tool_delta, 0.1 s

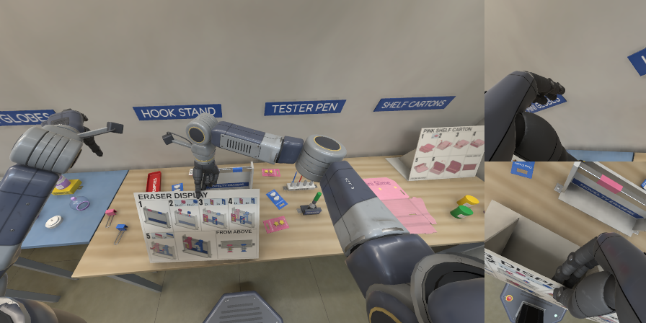R -145 468 305, -15 74 -66, 1 67 74, 0, tips 15 41 124, 24 52 125, 6 54 125, -10 41 57, -21 40 51. L -455 293 395, -35 81 47, 48 59 -65, 96, tips 15 12 123, 21 -106 124, 4 -106 125, -13 -107 122, -28 -104 102. Base. Camera 750, 0 71 70, 100 0 0

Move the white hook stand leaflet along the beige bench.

R449488488502499501501t506537478i494481490m498480488r500501499l500500500 L501500499500500500500 B500500500
